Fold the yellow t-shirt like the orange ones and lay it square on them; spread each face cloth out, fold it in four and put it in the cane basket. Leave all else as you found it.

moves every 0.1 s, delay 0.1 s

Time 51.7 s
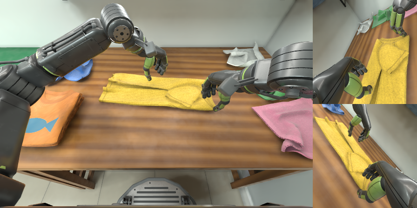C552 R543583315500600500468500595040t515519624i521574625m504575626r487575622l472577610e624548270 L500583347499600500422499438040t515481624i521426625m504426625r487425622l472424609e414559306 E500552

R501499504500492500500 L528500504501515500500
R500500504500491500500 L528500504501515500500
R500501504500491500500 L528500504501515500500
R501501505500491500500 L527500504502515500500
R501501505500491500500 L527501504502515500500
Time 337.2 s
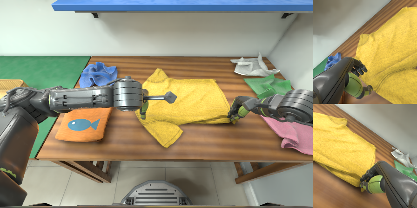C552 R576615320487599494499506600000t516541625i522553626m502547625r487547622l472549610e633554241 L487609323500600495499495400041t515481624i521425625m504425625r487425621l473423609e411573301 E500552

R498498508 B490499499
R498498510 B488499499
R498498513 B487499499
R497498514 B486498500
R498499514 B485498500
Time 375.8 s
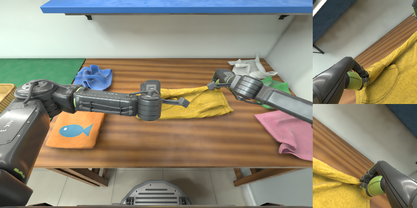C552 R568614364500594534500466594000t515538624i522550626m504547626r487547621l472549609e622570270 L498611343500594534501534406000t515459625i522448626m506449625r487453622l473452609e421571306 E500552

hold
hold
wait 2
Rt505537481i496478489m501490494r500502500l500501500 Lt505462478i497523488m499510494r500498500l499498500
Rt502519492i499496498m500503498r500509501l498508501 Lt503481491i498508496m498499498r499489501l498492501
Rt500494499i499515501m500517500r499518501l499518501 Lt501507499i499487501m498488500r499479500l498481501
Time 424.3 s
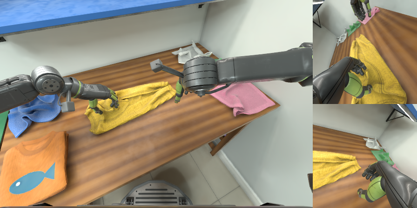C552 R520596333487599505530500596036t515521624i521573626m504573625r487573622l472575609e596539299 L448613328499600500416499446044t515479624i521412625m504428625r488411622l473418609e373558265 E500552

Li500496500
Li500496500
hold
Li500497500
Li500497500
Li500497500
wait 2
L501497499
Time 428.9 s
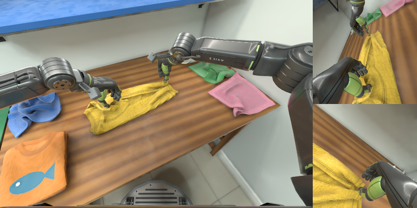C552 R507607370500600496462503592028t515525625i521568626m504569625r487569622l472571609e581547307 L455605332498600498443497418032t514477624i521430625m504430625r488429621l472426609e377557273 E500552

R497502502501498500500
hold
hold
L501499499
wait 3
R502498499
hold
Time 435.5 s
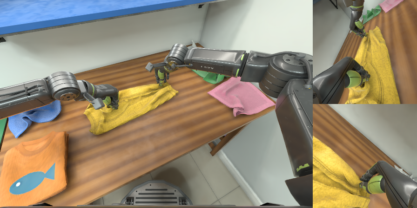C552 R505616372501600497458503591000t517540625i522553626m507551625r487547622l472549609e577552308 L454614332500600500444500417000t515451624i523447626m503452626r488453622l472451609e376560271 E500552

R499491502 L496481504508496495500
R499493503502500501500 L496483505508496495500
R499496503 L496485506508496496500
R499497503502500501500 L495485507507495496500
R499497503502500501500 L495486508507495496500
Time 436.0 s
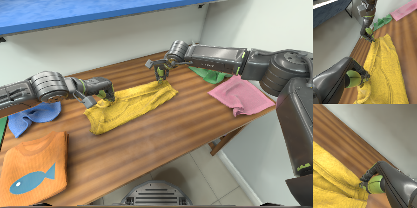C552 R504613374500600500458500591000t517540625i522553626m507551625r487547622l472549609e577551309 L452605336508598515451518415000t515451624i523447626m503452626r488453622l472451609e373559265 E500552

R499498503502500501500 L494487510507495496500
R498498504502500501500 L493488512507494497500
R498499504503500501500 L492490513507494497500
R499499504 L492492512506494498500t506462477
R500499503502500501500 L493492511505495498500
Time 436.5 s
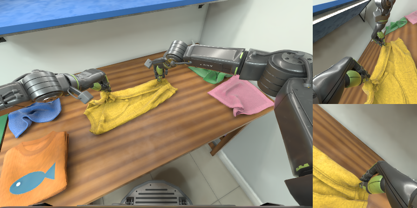C552 R502613376499600504458496591000t517540625i522553626m507551625r487547622l472549609e576552309 L449598343513595529461532413000t515451624i523447626m503452626r488453622l472451609e371559262 E500552

R500498502 L495494509503496499500
R500499501501500501500 L497496506502497500500
hold
L500499500
hold
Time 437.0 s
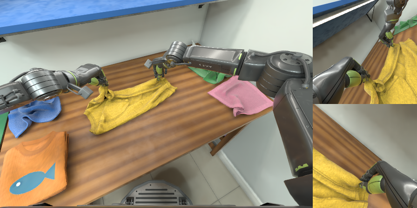C552 R502613378497600506458494591000t517540625i522553626m507551625r487547622l472549609e576552309 L446596347512593535468537413000t515451624i523447626m503452626r488453622l472451609e372559262 E500552

hold
hold
R501499500 L498498503502498499500
R500499501 L494498508504497498500
R499499501 L491499513506495498500
R499500502 L488500517507494498500
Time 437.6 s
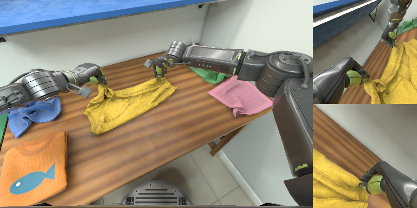C552 R502613378497600506458494590000t517540625i522553626m507551625r487547622l472549609e575552309 L444596350513591539471541413000t515451624i523447626m503452626r488453622l472451609e371560261 E500552

R500500503 L488499519507493498500
R500500502 L488499519506493498500
R500500501 L489499518504493499500e503503507
R500500502 L490499518502492500500e504502510
R500500502 L490501519501492500500e506504512
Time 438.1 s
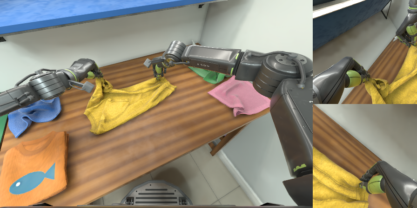C552 R501613380497600506458494590000t517540625i522553626m507551625r487547622l472549609e574553309 L437596361510587549484550415000t515451624i523447626m503452626r488453622l472451609e372562263 E500552

R500500501 L490506518500492500500e507505513
R500500501 L491511517499492500500
R500500501 L491513517498492501500
R500500501 L491514517498493501500
R500501501 L492515516498493500500
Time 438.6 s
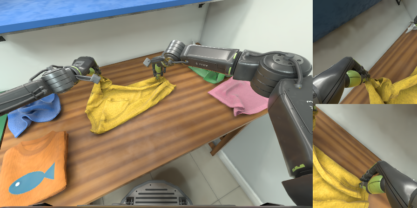C552 R501613381497600506458494590000t517540625i522553626m507551625r487547622l472549609e573553310 L431601371502588548497548412000t515450624i523447626m503452626r488453622l472451609e376565269 E500552

R500501501 L493516514498494500500
R500501501 L494516513498494500500
R500501500 L495515512498495500500
R500501500 L496513510498496500500
R500501500 L497510506498497500500
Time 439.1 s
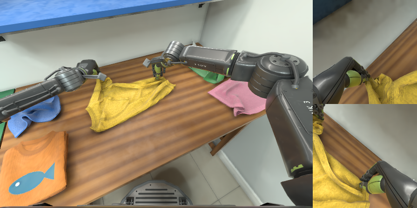C552 R500615382497600506458494590000t517540625i522553626m507551625r487547622l472549609e572554310 L427611379498590544506544411000t515450624i523447626m503453626r488453622l472451609e381569275 E500552

L498507503
hold
R501499499 L501499500
hold
hold
hold
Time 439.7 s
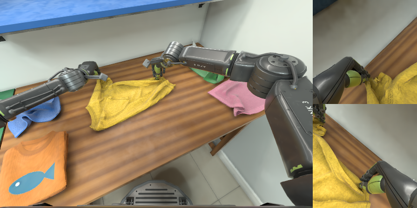C552 R500615382497600506458494590000t517540625i522553626m507551625r487547622l472549609e571554310 L426614380497590543508543410000t515450624i523447626m503453626r488453622l472451609e382571277 E500552

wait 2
L502494497500499501500
L503489494
L505483490500499500500
L506479487501498500500
L507479486501498501500
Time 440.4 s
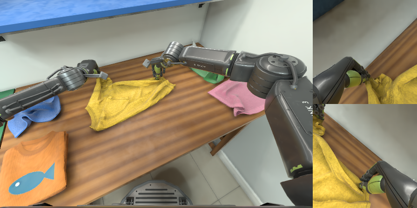C552 R500615382497600506458494590000t517540625i522553626m507551625r487547622l472549609e571554310 L427609378496590543509543410000t515450624i523447626m503453626r488453622l472451609e381569276 E500552

L507480485500498501500e497490499
L508482484500497500500
L509482482500497500500
L510483481500497500500
L510484480500497500500
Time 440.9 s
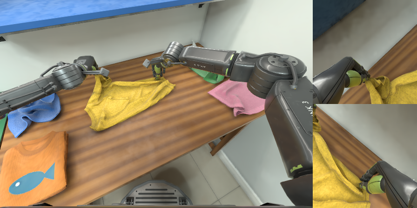C552 R500615382497600506458494590000t517540625i522553626m507551625r487547622l472549609e571554310 L430600370493590543513544411000t515450624i523447626m503453626r488453622l472451609e380566275 E500552

L511488479500497500500
L511491479499497500500
L511495479499497500500
L511497478499497500500
L512499477498497500500
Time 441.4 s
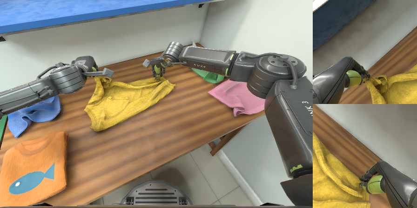C552 R500615382497600506458494590000t517540625i522553626m507551625r487547622l472549609e571554310 L435594359491590543518544412000t515450624i523447626m503453626r488453622l472451609e379565275 E500552

L512500477496497500500
L511500478496497499500
L511500478496497499500e504499506
L511502478497497499500e506500507
L511504479497498500500e504502506
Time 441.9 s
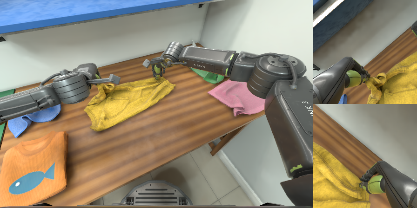C552 R500615382497600506458494590000t517539625i522553626m507551625r487547622l472549609e571555310 L441595347490592537524538411000t515450624i523447626m503453626r488453622l472451609e381566277 E500552

L511508480497498500500e506504507
L511512481498498499500
L511514482
L510516483499499500500
L509516484
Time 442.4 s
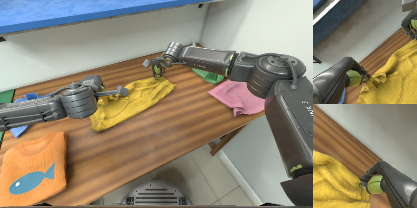C552 R500615382497600506458494590000t517539625i522553626m507551625r487547622l472549609e571555310 L447600337490594533527535410000t515450624i523447626m503453626r488453622l472451609e384569280 E500552

L508517486
L507517488
L506515491
L504512493
L503508495
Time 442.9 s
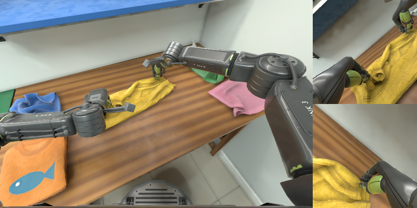C552 R500615382497600506458494590000t517539625i522553626m507551625r487547622l472549609e571555310 L450610330490594533528534410000t515450624i523447626m503453626r488453622l472451609e386575280 E500552

L502504497
hold
hold
hold
R504499499
R507498499500500501500
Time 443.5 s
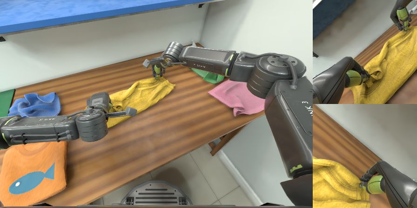C552 R500615382497600506458494590000t517539625i522553626m507551625r487547622l472549609e571555310 L451612329490594532528534410000t515450624i523447626m503453626r488453622l472451609e387577280 E500552

R510498498500500502500 L501499498
R513498497499500503500
R515498497499500503500 L501500497
R514498498499500503500
R513498498 L500499498
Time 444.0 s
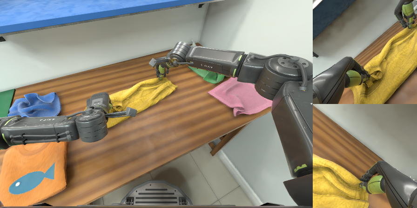C552 R505615382494600505458493591000t517539625i522553626m507551625r487547622l472549609e577555309 L451613328490594533528534410000t515450624i523447626m503453626r488453622l472451609e387577280 E500552

R511498498499499502500 L500499498
R508498498
R507499498500500501500
hold
L500499498
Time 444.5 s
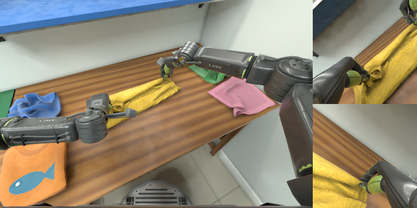C552 R510615381491600504458493590000t517539625i522553626m507551625r487547622l472549609e582555307 L451613328490594532528534410000t515450624i523447626m503453626r488453622l472451609e387577280 E500552

hold
hold
hold
L501499500i495525488
Rt503536480i497479490m498491495r500503500l499503501 Lt504471483i496520491m502506495r499496500l499496500
Rt500513493i499497497m497504498r499511501l498513502 Lt501498497i498502498m501491499r499485502l498485501
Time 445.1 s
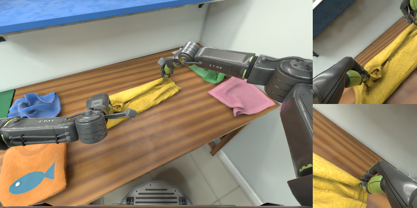C552 R510615381491599504458493590000t517539625i522553626m507551625r487547622l472549609e582555307 L451613328490594532528534410000t515450624i523447626m503453626r488453622l472451609e386577280 E500552

Rt499488499i499514499m497516500r500521501l499520501 Lt500519501i499484500m500477500r499477501l499478501
Rt499482500i499518500r500516500l501520500 Lt499527501i499482499m499475500r501478500l501479500
Rt499478500i499518499m499518501r501509499l502512499 Lt500528501i499485500m500480500r501486499l502487499
Rt499489500i500509499m499509500r500507499l502506499 Li499491499m500492500r501493499l502493499
Rt500497500i500502500m500504500 Lt499508500
